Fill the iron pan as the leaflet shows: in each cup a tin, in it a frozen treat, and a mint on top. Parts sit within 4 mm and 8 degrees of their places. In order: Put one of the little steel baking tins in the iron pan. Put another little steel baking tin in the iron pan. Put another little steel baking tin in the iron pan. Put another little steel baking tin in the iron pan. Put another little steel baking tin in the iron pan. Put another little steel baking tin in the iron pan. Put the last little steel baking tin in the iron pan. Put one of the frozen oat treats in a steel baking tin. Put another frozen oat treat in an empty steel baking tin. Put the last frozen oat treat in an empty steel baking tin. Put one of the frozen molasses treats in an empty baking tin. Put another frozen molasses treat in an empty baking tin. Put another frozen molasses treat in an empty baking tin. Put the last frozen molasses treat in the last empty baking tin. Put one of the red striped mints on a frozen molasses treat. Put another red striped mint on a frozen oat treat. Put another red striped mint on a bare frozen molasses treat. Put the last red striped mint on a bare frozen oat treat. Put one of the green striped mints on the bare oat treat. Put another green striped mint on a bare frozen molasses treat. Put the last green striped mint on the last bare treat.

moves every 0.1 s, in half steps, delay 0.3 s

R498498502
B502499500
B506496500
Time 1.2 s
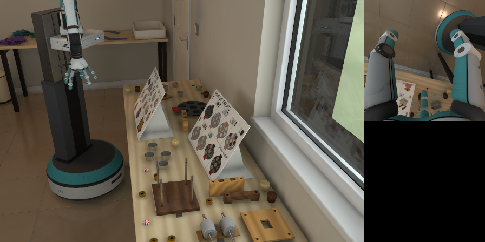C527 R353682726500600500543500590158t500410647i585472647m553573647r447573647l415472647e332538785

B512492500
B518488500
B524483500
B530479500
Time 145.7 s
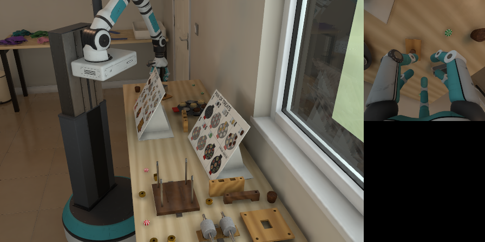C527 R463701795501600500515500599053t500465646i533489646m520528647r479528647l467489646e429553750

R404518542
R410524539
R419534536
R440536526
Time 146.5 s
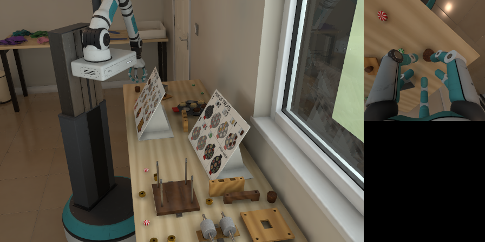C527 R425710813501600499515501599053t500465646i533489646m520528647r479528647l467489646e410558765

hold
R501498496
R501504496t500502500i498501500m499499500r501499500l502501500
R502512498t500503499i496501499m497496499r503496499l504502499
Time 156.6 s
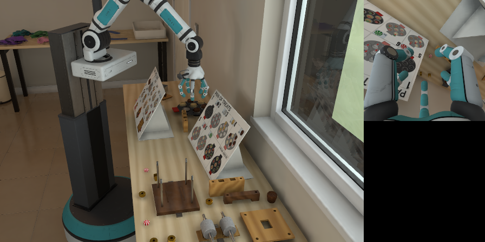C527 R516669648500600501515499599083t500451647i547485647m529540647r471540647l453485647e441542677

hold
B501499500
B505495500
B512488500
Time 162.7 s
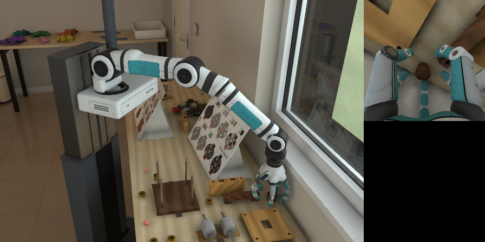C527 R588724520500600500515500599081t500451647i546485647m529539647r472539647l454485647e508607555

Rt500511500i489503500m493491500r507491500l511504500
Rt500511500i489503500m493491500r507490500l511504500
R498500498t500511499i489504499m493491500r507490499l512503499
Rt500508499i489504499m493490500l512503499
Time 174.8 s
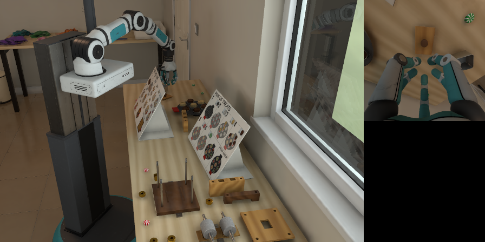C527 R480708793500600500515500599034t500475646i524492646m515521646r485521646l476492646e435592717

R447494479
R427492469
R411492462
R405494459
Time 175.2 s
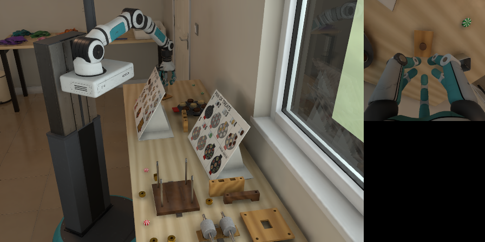C527 R476708792500600500515500599034t500475646i524492646m515521646r485521646l476492646e434589717

R400498458
R400500458
R401508460
R405516461
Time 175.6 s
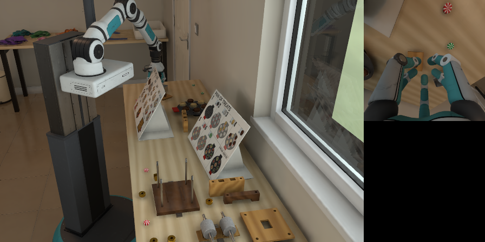C527 R457707784501600500515500599034t500475646i524492646m515521646r485521646l476492646e427575716

R414528465
R427534471
R449532479
R471524487
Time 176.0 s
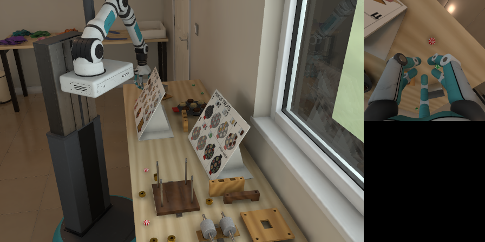C527 R436709776501600500515500599034t500475646i524492646m515521646r485521646l476492646e417567715

R489510494
R497502496
hold
hold
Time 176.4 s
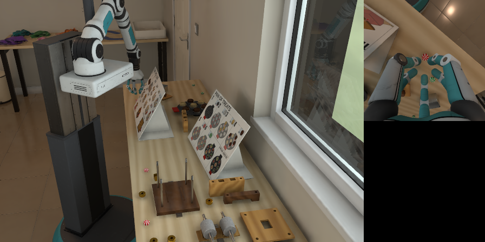C527 R427716772500600500515500599034t500475646i524492646m515521646r485521646l476492646e412568717

R500510498r500499500l501500500
R500524498t500503499i495502498m497496498r503495498l505502498
R500540500t500501500i499500500m500499500r501499500l501500500
R500548502i498501499m499498499r501499499l502501499
R500548498t500504499i495502498m497496498r503496498l505502498
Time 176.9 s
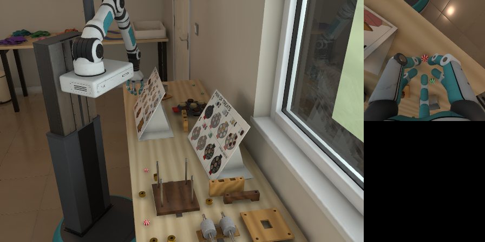C527 R426717772500600500515500599034t500475646i524492646m515521646r485520646l477492646e412569718

R502538498t500499500i501500500m501501500r500501500l499500500
R502526498t500502499i497501499m498498499r502497499l503501499
R500514498t500498501i503499502m501502502r498502502l497499502
R499506496
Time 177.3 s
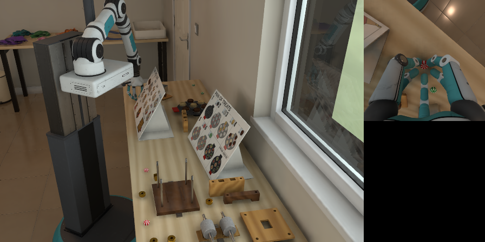C527 R426727773500600500515500599026t500478646i520494645m512517645r488517645l481494645e413576721

R500502498t500499501i502499502r499501502l498499502
Rt500503501i497501501m499498501r502498501l503501501
Rt500504501m498497501r502497501
Rt500505500i496502500m497496500r503496500l505502500
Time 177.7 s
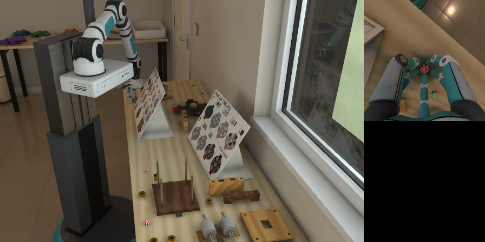C527 R427730773500600500515500599028t500477646i521493646m513518646r487517646l479493646e413579722

Rt500505500i495502500m497496500r504496500l505502500
Rt500505500i495502500m497496500r504496500l505502500
Rt500501500i500500499r501500500l501500500
Rt500503498i495502497m497496497r504496497l505502497
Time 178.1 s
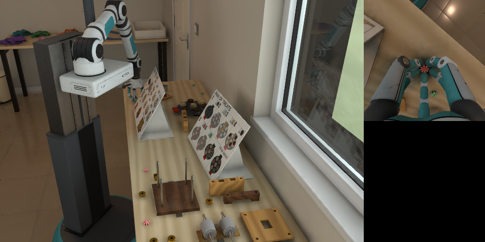C527 R427730773500600500515500599021t500481647i518494647m511515647r489514647l483494647e413579722

Rt500506496i491503495m495493495r506493495l509503495
R501504494r505493495
R501490494t500505497i492503496l508503496
R503470495
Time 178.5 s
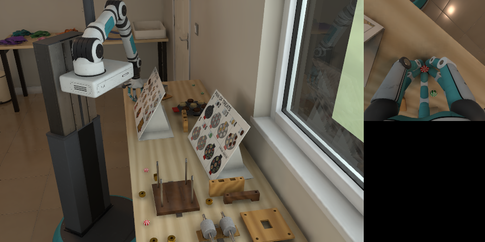C527 R427730773500600500515500599018t500483647i517494647m510514647r490513647l484495647e413579722

R519444505
R538426509
R562428515
R581438521
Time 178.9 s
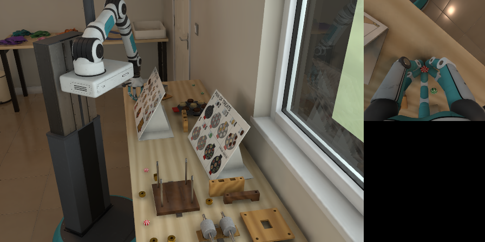C527 R427726773500600500515500599017t500483646i516495646m510513647r491513646l485495647e413577722

R594452525
R600462524
R604472521
R605478519
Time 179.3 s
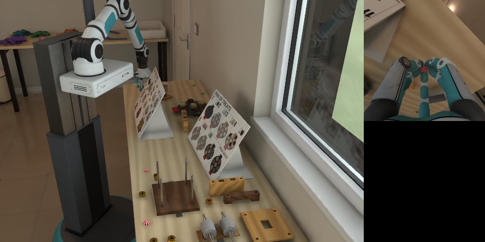C527 R441712777500600500515500599017t500483646i516495646m510513647r490513646l485495647e418570717

R607480515
R605480507
R605480494
R604482480
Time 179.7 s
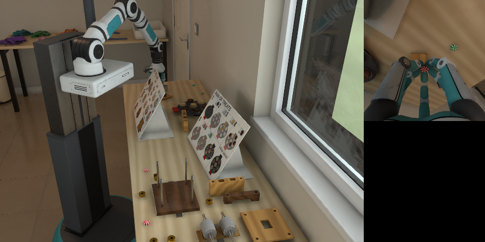C527 R464707782500600500515500599017t500483646i516495646m510513647r490513646l485495647e428574715

R598484461
R591484444
R585486433
R582486428
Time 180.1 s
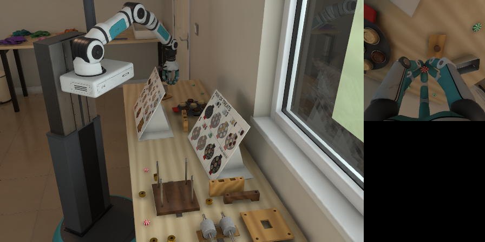C527 R486703781500600500515500599017t500483646i516495646m510513647r490513646l485495647e438581712

R577488424
R575490421
R574494419
R574496419i493502496m494494496r504494496l507501496
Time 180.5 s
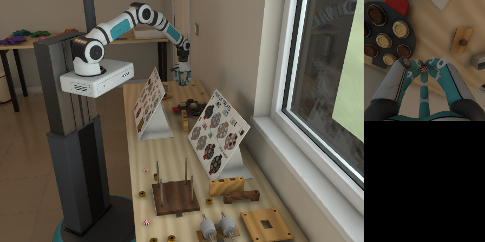C527 R505700767500600500515500599017t500483646i516495646m510513647r490513646l485495647e447580705

R572502419
R568508420
R563520425
R553528437
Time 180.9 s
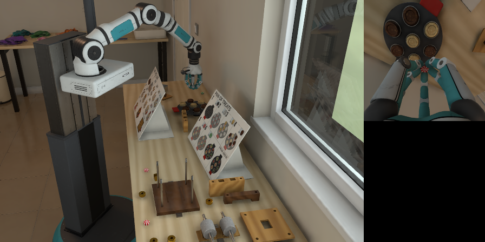C527 R521700750500600500515500599017t500483646i516495646m510514647r490513646l485495646e455579696

R534530455
R518522474
R504512489
hold
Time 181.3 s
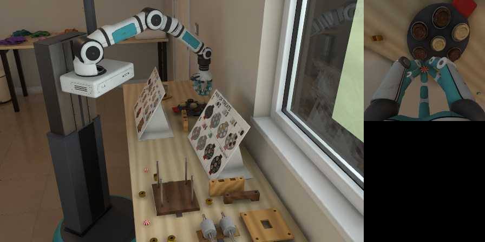C527 R534705735499600500515500599017t500483646i516495646m510514646r490513646l485494646e462584689

hold
Rt500505498i493502497m495494496l507503496
hold
hold
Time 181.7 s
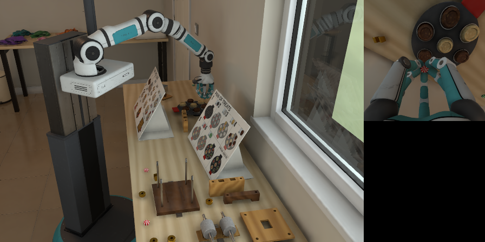C527 R536707733500600500515500599017t500483646i516495646m510514646r490513646l485494646e464587688

hold
R496496501
hold
hold
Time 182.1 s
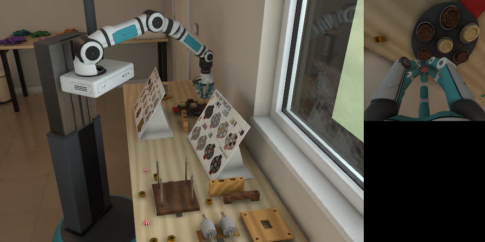C527 R536707733500600500515500599017t500483647i516495646m510513646r490513646l485495646e464587688

hold
R496508499
R496520499
R496532499
R498538498
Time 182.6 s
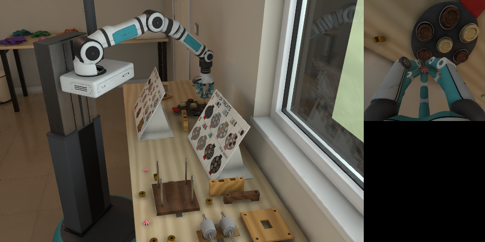C527 R536707733500600500515500599017t500483647i516495646m510513646r490513646l485495646e464587688

R495540497
R498530498t500504498i495501497m497495497r503496498l505502497
R496520499t500501499i498500499m499498499r501499499l502501499
R498510498t500499500i501500500m500501500r500501500l499500500
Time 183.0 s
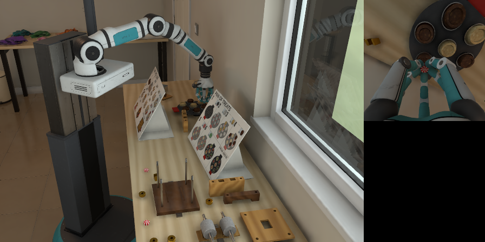C527 R536715733500600500515500599017t500483647i516495646m510513646r490513646l485495646e465592689

R498504498m500501500
R498500498t500499500i501500500m500501500r499500500l499500500
Rt500499500i501500500m500501500r499501500
Rt500497500i503499500m502503500r498502500l497499500
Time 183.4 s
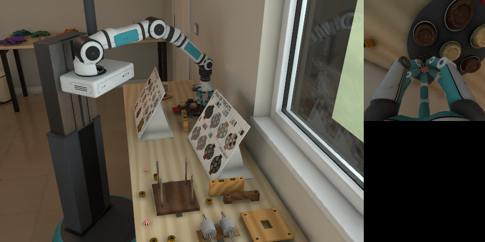C527 R536719733500600500515500599020t500482647i517494647m510514647r489514647l484494647e466595689

Rt500495500i505498500m504505500r497505500l494498500
Rm504505500l494498500
Ri503499500m502503500l496499500
R498492498m501501500
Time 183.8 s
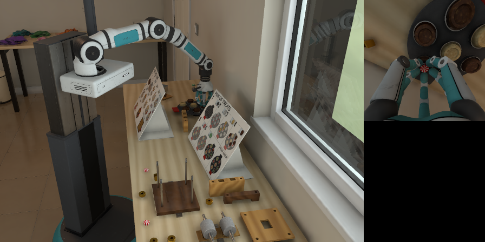C527 R536720733500600500515500599024t500480647i519494647m511516647r488515647l482494647e466596689

R497480496
R495462483t500497500i503499500m502502500r498503500l498499500
R490444459500502500500t500494500i506498500m504505500r496505500l494498500
R485438434500512500500t500492500i508498500m505506500r495507500l492498500
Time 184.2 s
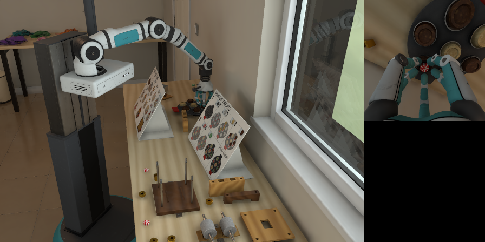C527 R536719733500600500515500599032t500476647i523492647m514520647r486519647l477493647e466595689

R480448414500524500500i506498500l494498500
R478464404500534500500m502503500r498503500
R480480402500538500500
R480492404498538502500
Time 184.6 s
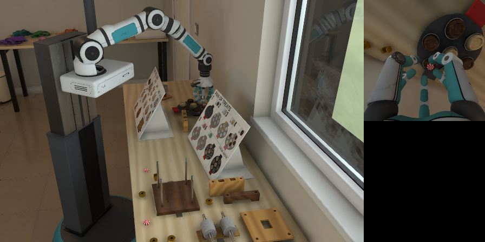C527 R534708723500600500521500598045t500469647i529491647m518524647r482524647l471491646e465583684

R478502406498538502500
R478508406498538500500
R480514404500538500500
R480522406500536500500
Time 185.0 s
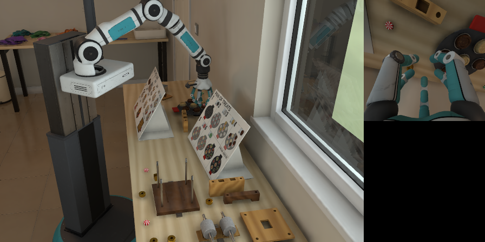C527 R530705702500600500547500588049t500468647i531490647m519526647r481526647l469490647e464570674

R481534412500532500500
R483540430498524500500
R487534454498512500500
R494520477
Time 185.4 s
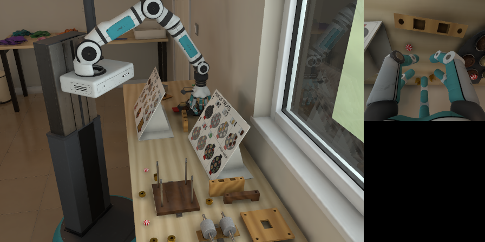C527 R526709682500600501569500572049t500468647i531490647m519526647r481526647l469490647e465566665

R496508491
hold
hold
hold
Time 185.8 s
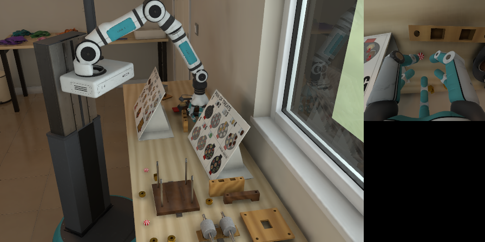C527 R524716674500600500575500567049t500468647i531490647m519526647r481526647l469490647e468569660

R498510500t500501500i499501500m499499500r501499500l501500500
R496524501t500505498i494502498m496495498r504495498l506502498
R496538499t500501500i499500500m499499500r501499500l501500500
R495544497
R498542498
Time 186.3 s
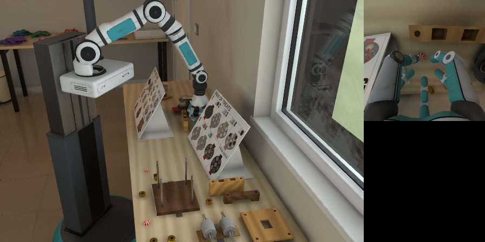C527 R524718674500600500575500567048t500468647i530490647m519526647r481526647l470490646e468570660

R498538498
R498526498
R496516499t500502500i499501500m499499500r501499500l501501500
R498506500t500505500i495502500m497496500r503496500l504502500
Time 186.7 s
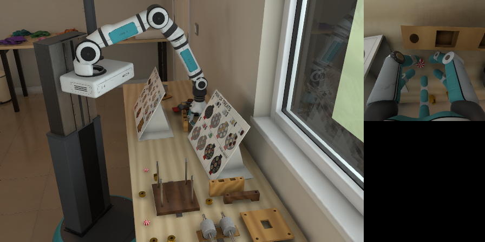C527 R524727674500600500574500567045t500469647i529490646m518525646r482525646l471490646e471577661

R498502500t500508500i492503500m495493500r505493500l508503500
Rt500505500r503496500l509503500
R496504499500502500500t500505500r503496500l505501500
Rt500505500i495502500m497496500r503496500l505501500
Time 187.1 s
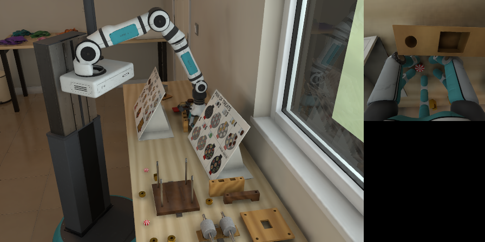C527 R524730674500600500574500567040t500472647i527491647m517523646r483523647l473491646e473580661

R498502498t500505500m497496500l505501500
Rt500505500i495501500m497496500r503496500
R498504498t500505500i495501500m497496500r503496500l505502500
R496504499t500505500i495501500m497496500r503496500l505502500
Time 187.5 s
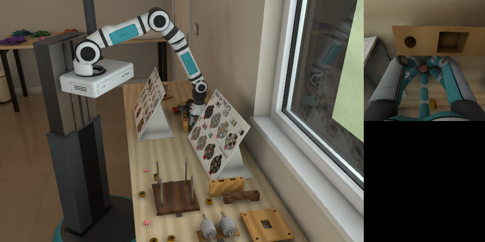C527 R524730674500600500575500566027t500479647i520494647m513517647r487517647l480493647e473580661

Rt500500499i497501500m500500499r503496500l500501500
Rt500503498i496501497m497496497r503497497l504501497
Rt500506496i492503495m495493495r505493495l508503495
R496502499
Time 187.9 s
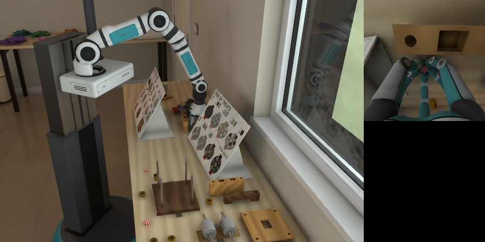C527 R524730674500600500575500566019t500483647i517495647m510514647r489514647l484494647e473580661

R496490499t500505498r504494497
R494474503m496494497
R496448513
R495432525
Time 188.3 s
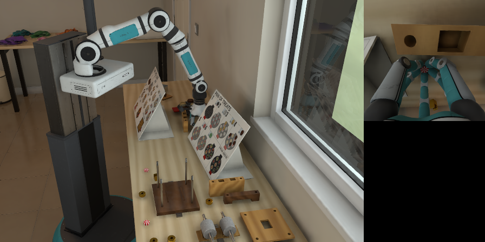C527 R524730674500600500575500566017t500484646i516495646m510514646r490513646l484495646e473580661

R495426548
R493430569
R491440583
R490450589
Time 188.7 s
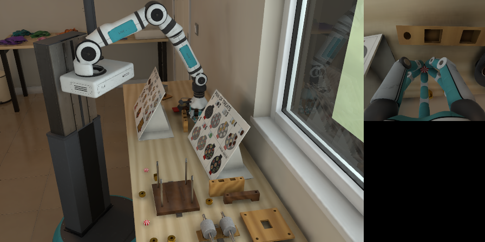C527 R524719678500600500575500566017t500484646i516495646m510513646r490514646l484495646e469573662

R491458593
R491462595
R492468597
R490476598
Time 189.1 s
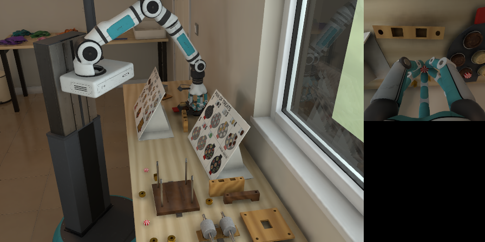C527 R523707696500600500575500566017t500484646i516495646m510513646r490514646l484495646e463566670

R488486600
R488498598
R488512590
R490524577
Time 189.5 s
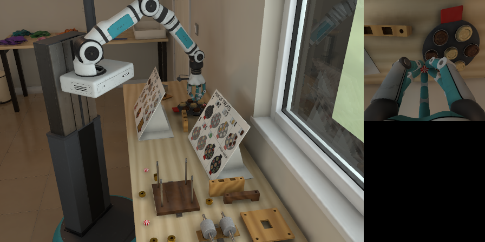C527 R521702717500600499575500566017t500484646i516495646m510513646r490514646l484495646e459566679

R492524552
R493518528
R496508511
Ri493502497r504493496l507501497
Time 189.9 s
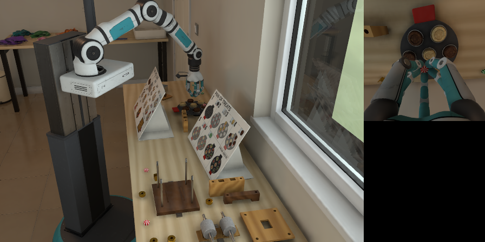C527 R519705735500600499575501566017t500484646i516495646m510513646r490514646l484495646e457574689

hold
hold
R498508498
R498518498
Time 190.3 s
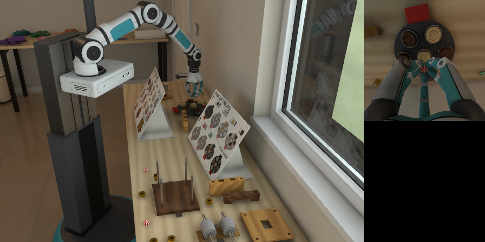C527 R519707738500600500575500566017t500484646i516495646m510513646r490513646l484494646e457577691

R498532498
R498540498
R498540498
R498532498t500504498i494502497m497496498r503495497l506502497
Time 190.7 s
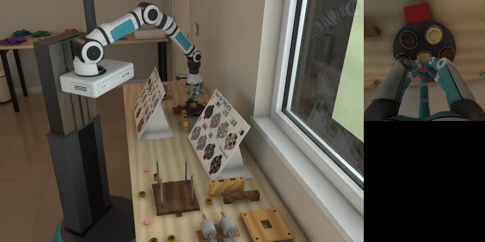C527 R519710738500600500575500566017t500483646i516495646m510513646r490513646l484494646e458578692

R498520498t500501499i498501499m499499499r501498499l502501499
R498512498t500499500i501500500m501500500r500501500l499500500
hold
R498500498t500499500i501500500m501501500r499501500
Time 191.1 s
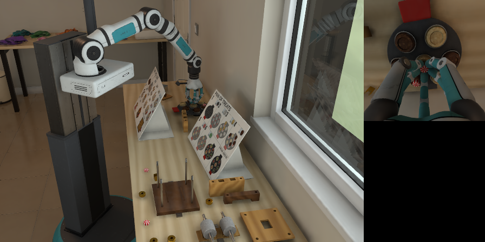C527 R519718738500600500575501566017t500483646i516495647m510513646r490513646l484494646e460584693

Rt500499500i501500500l499499500
Rt500497500i503499500m502503500r498502500l497499500
Rt500495500i506498500m503504500r497504500l495498500
Ri505498500l495499500
